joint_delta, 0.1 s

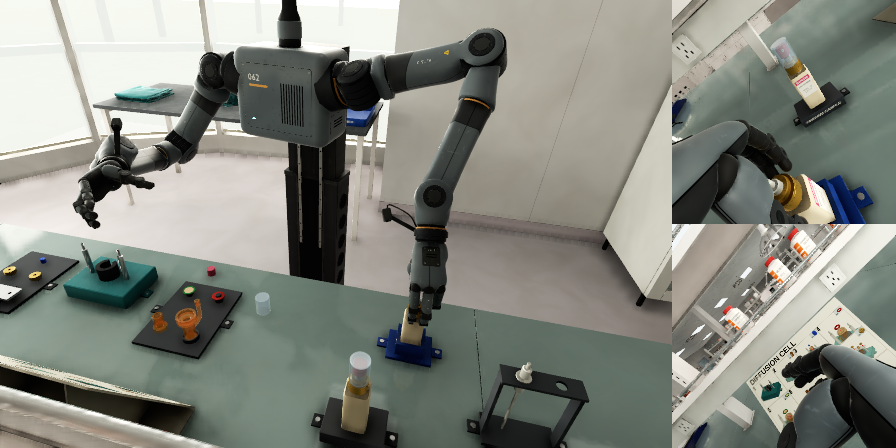R joints 7 33 -8 104 -96 33 -140, 581 -87 305, 19 97 -13, 98 -20 -6, 96, tips 17 -13 122, 29 106 124, 6 107 125, -18 107 121. L joints 60 116 -111 122 18 -21 96, 426 496 122, -2 -1 -100, -94 -34 3, 48, tips 17 -14 124, 26 -79 125, 6 -79 125, -13 -40 67. Torso joints 762. Camera 1027 576 669, -78 -34 -52, -41 91 3

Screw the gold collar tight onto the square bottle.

R501500500499500500500500 L515464520546582276651501t500500500i500500500m500500500r500500500
